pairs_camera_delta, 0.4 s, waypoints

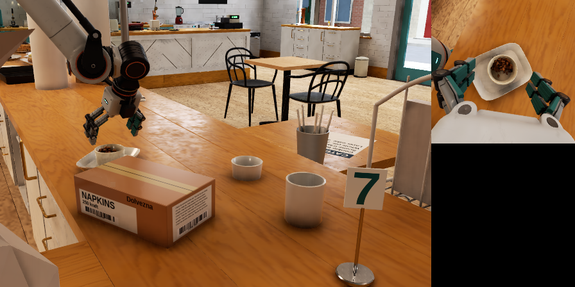R -288 -26 1196, -35 69 64, 75 -19 63, 115. Camera 1362, 1 -95 -31

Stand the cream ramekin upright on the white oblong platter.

position x=+18 y=-38 z=-32 rotation rx=+0.1 ry=+0.0 rz=+0.0 grip=+4
